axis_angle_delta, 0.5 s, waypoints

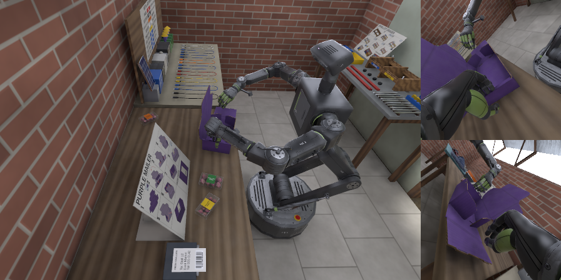R 486 -255 67, 53 38 -76, 24 79 57, 1, tips 15 38 124, 21 55 125, 4 53 125, -12 54 122, -28 58 109. L 520 121 93, 2 0 -100, 17 99 0, 33, tips 15 -23 124, 21 -71 126, 4 -71 125, -12 -71 122, -27 -73 110. Base. Camera 561 972 905, 0 -73 -68, -100 -4 4

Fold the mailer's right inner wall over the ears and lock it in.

right position: 1.6 3.7 -1.7; rotation: -0.40 -0.89 -0.21 4.8; gripper: 0.0; thumb: 0.2 1.8 -0.6; index: -0.1 -1.1 -0.3; middle: 0.1 -0.7 -0.2; ring: 0.0 -0.3 0.0; little: 0.0 -0.5 0.0
left position: -0.1 0.1 -1.2; rotation: 0.96 -0.12 0.25 0.2; gripper: 3.3; thumb: -0.1 0.0 0.0; index: 0.0 0.0 0.0; middle: 0.0 0.0 0.0; ring: 0.0 0.0 0.0; little: 0.0 0.0 0.0
base: 0.0 0.0 0.0
